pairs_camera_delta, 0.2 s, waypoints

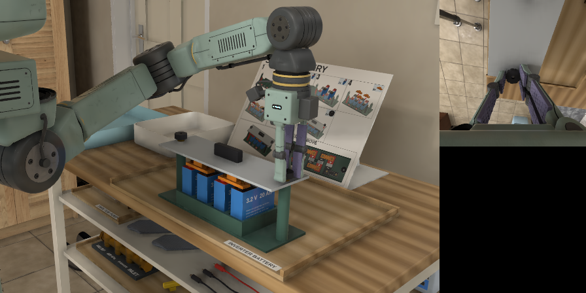R 118 40 904, -2 95 31, 62 -23 75, 26. Base. Camera 471, 2 -95 -31

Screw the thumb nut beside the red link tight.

rotation rx=+0.1 ry=-4.3 rz=-1.4 grip=+10 | base forward=+0 left=+0 turn_left=+0.0
